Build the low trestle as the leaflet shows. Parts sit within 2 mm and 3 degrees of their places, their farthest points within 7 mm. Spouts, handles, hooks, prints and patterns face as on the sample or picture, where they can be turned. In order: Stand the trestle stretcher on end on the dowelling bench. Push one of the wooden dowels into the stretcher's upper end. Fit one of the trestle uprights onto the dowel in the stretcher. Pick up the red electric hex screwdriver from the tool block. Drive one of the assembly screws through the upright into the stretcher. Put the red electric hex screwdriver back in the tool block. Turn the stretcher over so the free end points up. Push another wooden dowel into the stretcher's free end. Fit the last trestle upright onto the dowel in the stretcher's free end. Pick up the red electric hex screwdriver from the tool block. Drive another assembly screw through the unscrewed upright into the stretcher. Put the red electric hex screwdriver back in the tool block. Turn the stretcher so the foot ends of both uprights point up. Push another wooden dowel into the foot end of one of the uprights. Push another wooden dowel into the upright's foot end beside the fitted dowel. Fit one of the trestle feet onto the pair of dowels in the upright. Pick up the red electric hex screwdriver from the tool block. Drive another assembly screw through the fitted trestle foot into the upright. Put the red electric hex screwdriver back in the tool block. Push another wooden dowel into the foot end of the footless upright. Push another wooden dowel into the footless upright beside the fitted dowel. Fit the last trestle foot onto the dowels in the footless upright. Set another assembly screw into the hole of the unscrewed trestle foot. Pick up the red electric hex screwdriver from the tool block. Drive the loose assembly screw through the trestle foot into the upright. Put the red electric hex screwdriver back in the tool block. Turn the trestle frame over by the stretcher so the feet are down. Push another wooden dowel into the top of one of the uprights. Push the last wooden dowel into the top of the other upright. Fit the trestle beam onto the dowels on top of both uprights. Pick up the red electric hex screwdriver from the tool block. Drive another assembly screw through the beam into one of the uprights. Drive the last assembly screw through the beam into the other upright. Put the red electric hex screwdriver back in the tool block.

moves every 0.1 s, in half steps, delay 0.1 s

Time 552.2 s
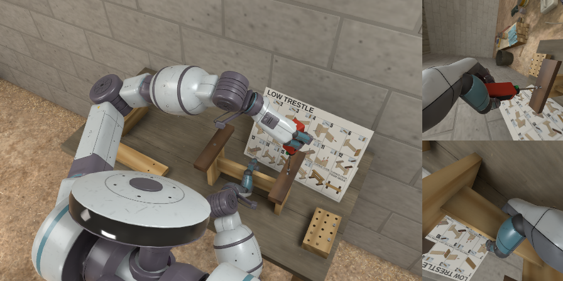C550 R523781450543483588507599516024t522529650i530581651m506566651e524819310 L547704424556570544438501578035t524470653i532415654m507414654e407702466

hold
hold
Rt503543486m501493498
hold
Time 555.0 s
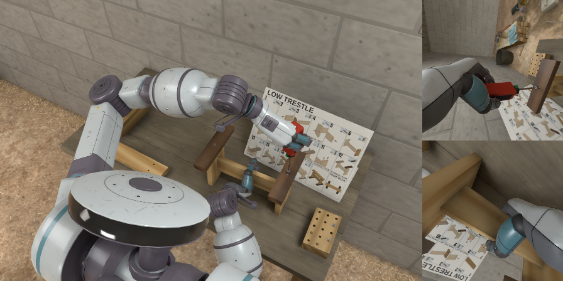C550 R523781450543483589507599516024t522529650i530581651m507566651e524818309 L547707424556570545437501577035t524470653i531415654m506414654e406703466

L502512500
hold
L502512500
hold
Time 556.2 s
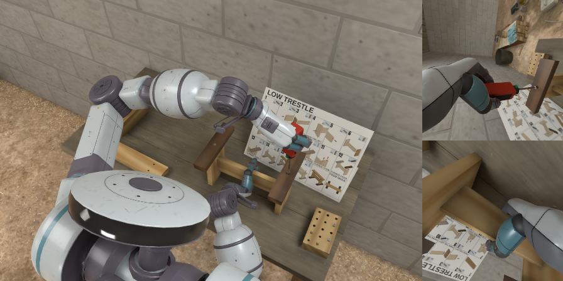C550 R523781450543483589507599516024t522529650i530581651m507566651e524818309 L547708425555570545436500577035t524469653i528414654m506415654e406703466

L502510500
Rm500491496
hold
L502510499
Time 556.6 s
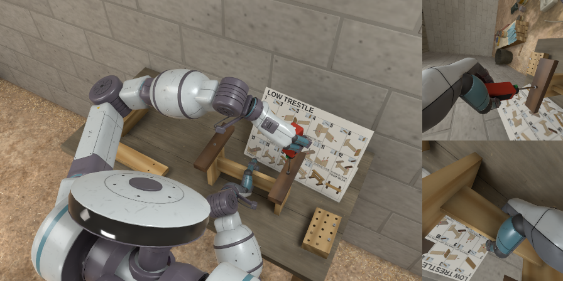C550 R523781450543483589507599516024t522529650i530581651m506566651e524818309 L547708425555570545436500577034t524469653i528414654m506415654e406703466

hold
hold
L502510500
Lt502451479
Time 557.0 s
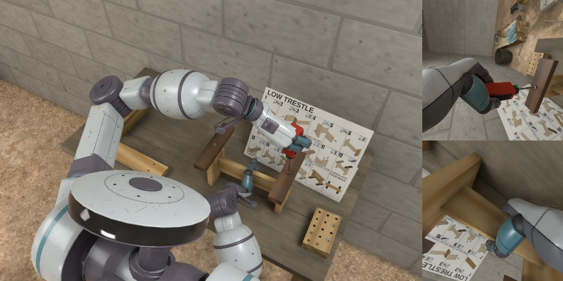C550 R523781450543483589507599516024t522529650i530581651m506566651e524818309 L547709425555570546436500577034t524469653i528414654m506415654e406703466

hold
L502510499
hold
hold
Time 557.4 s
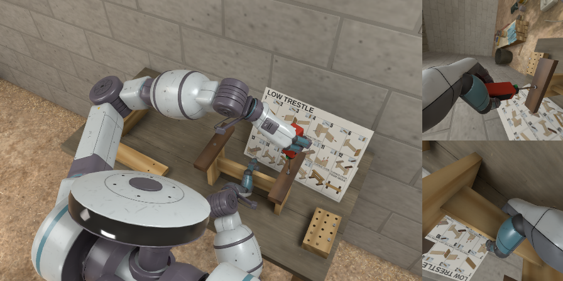C550 R523781450543483588507599516024t522529650i530581651m506566651e524818309 L547709425555570546436500577034t524469653i528414654m506415654e406704466

hold
L500510500t501451479
Rm500493498
hold
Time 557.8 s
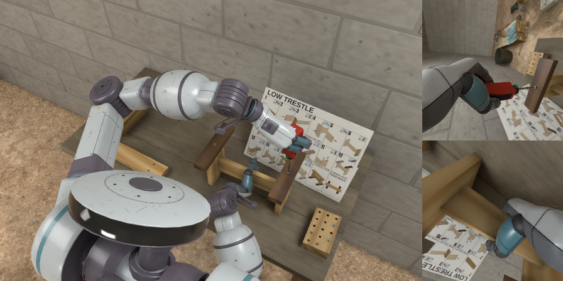C550 R523781450543483588507599516024t522529650i530581651m506566651e524818309 L547709425555570546436500577034t524469653i528414654m506415654e406704466

L502510499
hold
Rm501491497
L502510500t500452480
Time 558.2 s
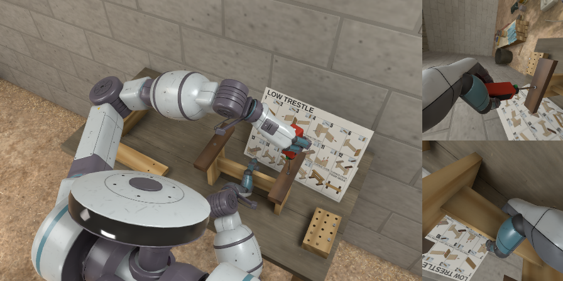C550 R523781450543483588507599516024t522529650i530581651m506567652e524818309 L547710425555570546436500576034t524469653i528414654m506415654e406704466

hold
hold
L502510499
hold
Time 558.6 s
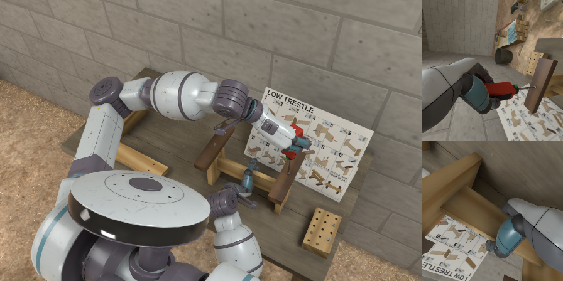C550 R523781450543483588507599516024t522529650i530581651m507567652e524818309 L547710425555570546435500576034t523469653i528414654m506415654e406704466

hold
L502510500
hold
L502510500
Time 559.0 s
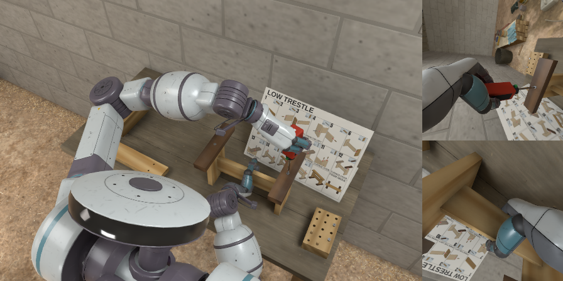C550 R523781450543483588507599516024t522529650i530581651m507567652e524818309 L547710425555570546435500576034t523469653i528414654m506415654e406704466

hold
L500510498t499452480
hold
L502510500
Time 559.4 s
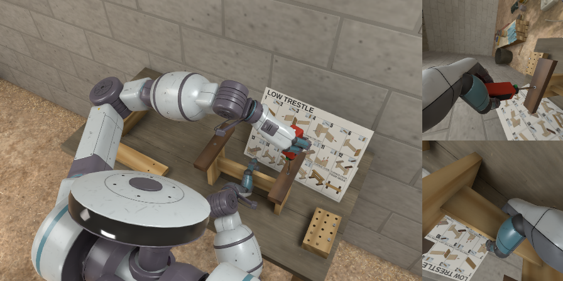C550 R523781450543483588507599516024t522529650i530581651m507567652e524818309 L547711425555570546435501576034t523469653i528414654m506415654e406705466

L502512500
hold
hold
hold
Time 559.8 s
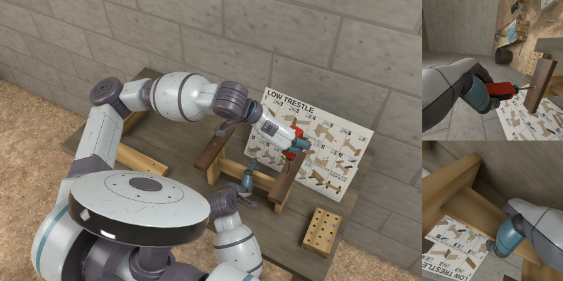C550 R523781450543483588507599516024t522529650i530581651m507567652e524818310 L547711425555570546435501576034t523468652i527413655m506414654e406705466

Lt498453481
hold
Lt496455481i502538485m501519492
Ri499484496m500490495
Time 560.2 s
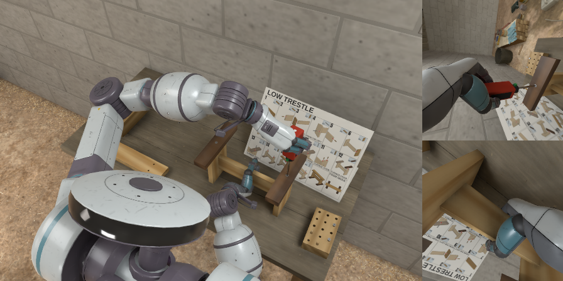C550 R523781450544483588507599516025t522529650i530581651m507567652e524818310 L547711425554570546435501576034t524468652i526412655m506414655e406705466

hold
hold
hold
Rm500492498
hold
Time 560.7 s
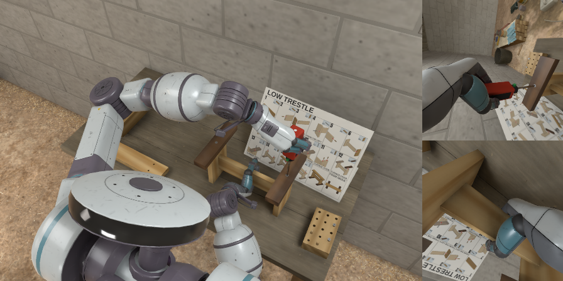C550 R523781450544483588507599515024t522529650i529580651m506567652e524818310 L547711424554570546435500576034t522468652i523412654m506414655e406705466

Lt497455482
hold
Ri500485497m501490496
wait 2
L502500500498502500500
L502496500498498500500t496455482i506538485
L504496499500494498500
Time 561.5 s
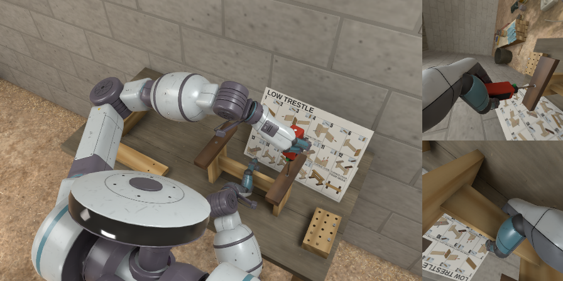C550 R523781451544483588507599515024t522529650i529581651m507566651e524818310 L547711425553571547433500574034t521468652i522413654m506414654e406704466

L503496497500488498500
L501496496500486498500
L499496496500484498500t498453480
L499496498500486498500
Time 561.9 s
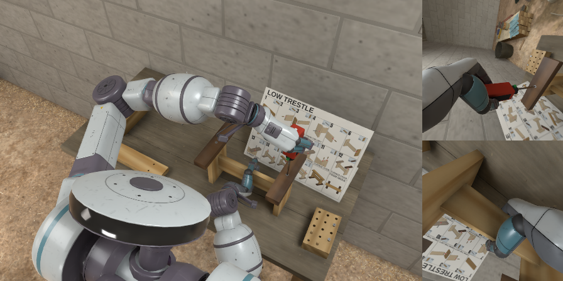C550 R523781451544484588507599515024t522529650i529581651m507566651e524818310 L547711425548571552426500567035t518470653i523415654m506415654e409703466

L499494498500490498500
hold
Lt501450480i506534487
L500500500502500500500
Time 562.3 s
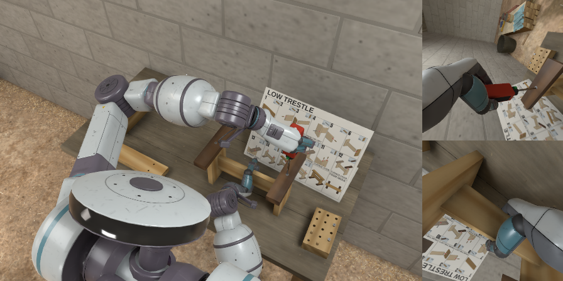C550 R523781450544483588507599515024t522529650i529581651m507566651e524818310 L547711425545571555422501562035t511471652i524417653m507415653e410703466

Lt509449480i505531488
hold
L499492498t512449480
L499486498
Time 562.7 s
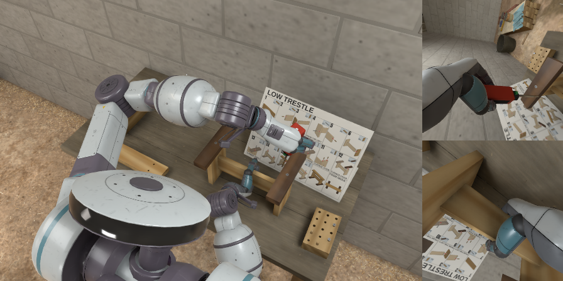C550 R523781450544483588507599515024t522529650i529581651m507566651e524818310 L547711425545570555422501562035t510471652i526418653m508414653e411702466

L499484498
L499486498t512448480i503530488m499518494e500486500
Le500490500
L500496500t513448480
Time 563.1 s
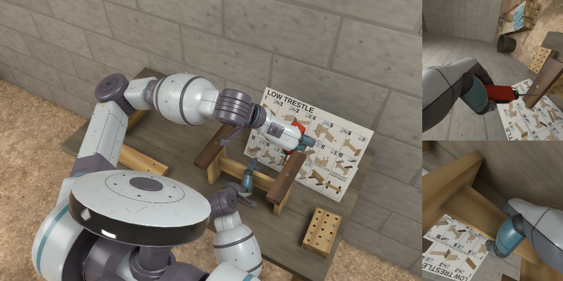C550 R523781450544483588507599515024t522529650i529581651m507566651e524819310 L547708424545570555422501562035t512472653i527418653m508415653e411700466

hold
hold
L496480501t511448479
L490464506
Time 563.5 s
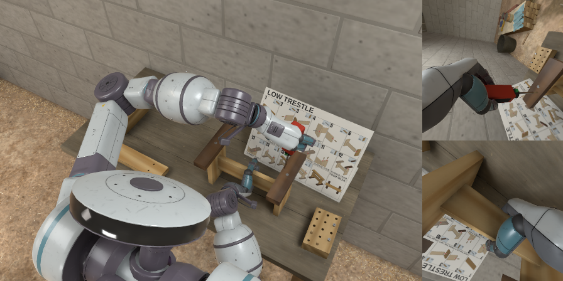C550 R523781450544483588507599515024t522529650i529581651m507566651e524819310 L547708424545570555422501562035t515472653i528418654m508415653e411699466

L465468527
L436482551500502500500e416498498
L419492565498502500500t510447478m499516494e394510495
L414498566e387518491
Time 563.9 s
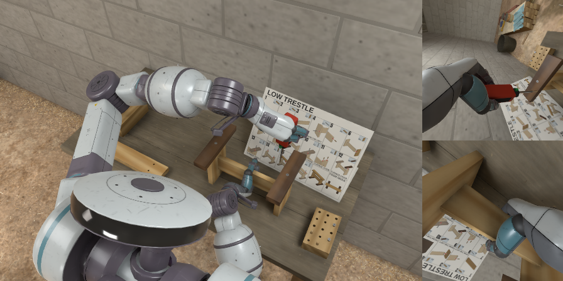C550 R523781450544483588507599515024t522529650i529581651m507566651e524818310 L535702434545570555422501563035t517472653i528418654m507416653e395699466

Rt501543486m500490496 L417500564498502500500e393520485
L419498565498502500500e394514479
L418498567t510447478e397514475
L416500566498500500500e402514470
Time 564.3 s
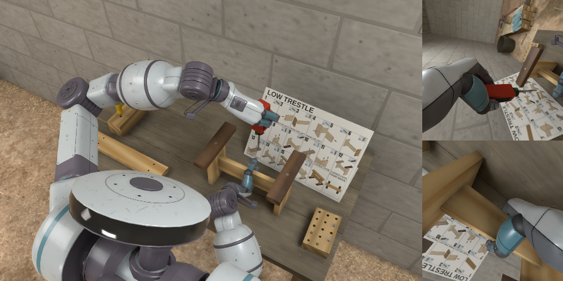C550 R523781450544484588506599515024t521529650i529581651m507566651e524818310 L520702446547571553423503564035t518472653i528417654m507416653e372703461

L418500567498502500500e405512467
L418498567
L419498565
L419498565498500500500
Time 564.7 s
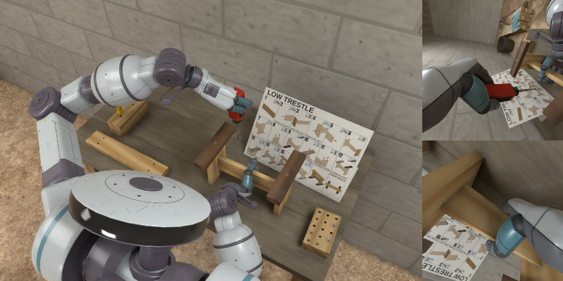C550 R523781450544484588506599515024t521529650i529581651m507566651e524818310 L502702461548571552424504565035t520472653i528417654m507416653e353706453

L419500565498502500500e425504459
L416502566
L417502564500502500500
L419506565498502500500t509447478m499515495
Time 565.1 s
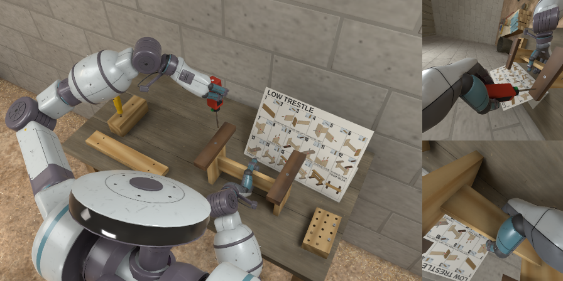C550 R523781450544484588506599515024t521529650i529581651m507566651e524818310 L483703475549571550425505566035t520472653i528417654m507416653e337707445

L418510567
L419514565498500500500e455498465
L419516565e457494465
L419518565500500500500e464496469
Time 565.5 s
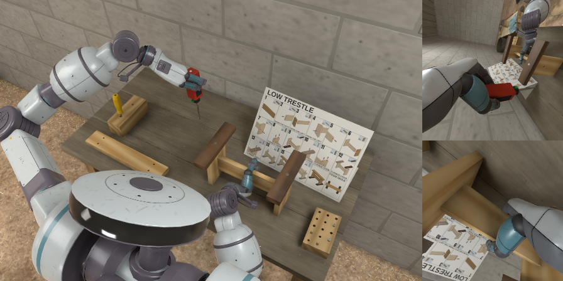C550 R523781450544484589506599515024t521529650i529581651m507566651e524819310 L466705489551571548426507567035t522472653i528417654m506417653e327707437

L421522563500502500500e470498472
L421526563
L421528563498500501500
L422528561498500500500
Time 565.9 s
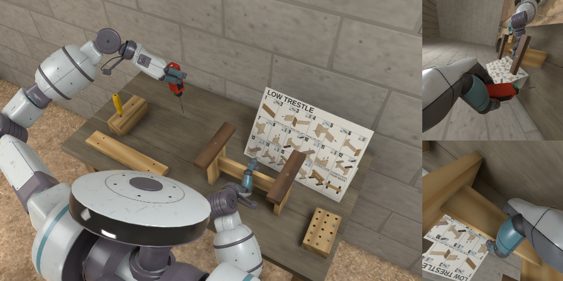C550 R523781450544484588506599515024t521529650i529581651m507566651e524818310 L448711503552571548427508568035t522472654i528417654m506417653e321708431

L422528561498502500500
L421528563
L423530564
L422530561500500500500e500502500
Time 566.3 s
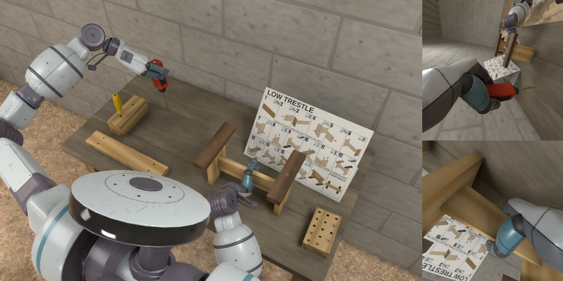C550 R523781450544484588506599515024t521529650i529581651m507566651e524818310 L431717517554571546428510569035t522472654i528417654m506417653e320709429

L422528561498502500500e505500505
L421528563e510500511
L423530564
L423528562500500502500
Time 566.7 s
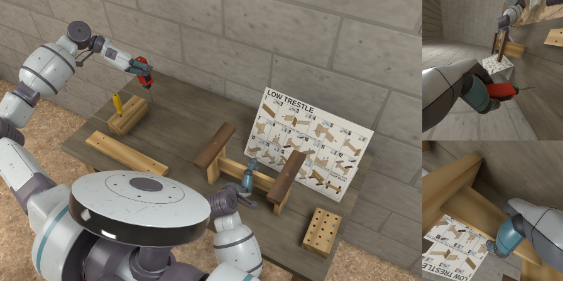C550 R523781450544484588506599515024t521529650i529581651m507566651e524819310 L413724530555571544429511570035t522472654i528417654m506417653e322710431

L423528562498500501500
L426530560498500501500
L438534551
L456536537500500502500t505447477m500513495
